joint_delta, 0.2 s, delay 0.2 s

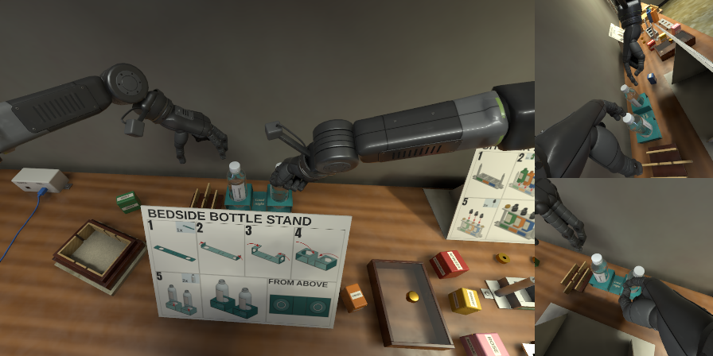R joints 103 34 -117 116 68 -49 110, 409 -30 206, -27 44 -86, 93 -10 -34, 0, tips 33 78 95, 29 110 121, 6 40 64, -9 37 58, -22 37 55. L joints 89 45 -93 86 115 -57 -45, 507 151 245, 1 0 -100, -21 98 0, 84, tips 15 3 125, 24 -96 126, 7 -96 126, -10 -41 66, -22 -39 60. Torso joints 385. Base. Camera 71 -1 673, 64 -2 -77, -2 -100 0

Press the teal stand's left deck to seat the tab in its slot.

R598647466542626546144500t500500500i499500500m500499501r500500500l500499500 L512560492522526479461501t500501500i500500500m500500500r500500500l501500500 T498 B500500500
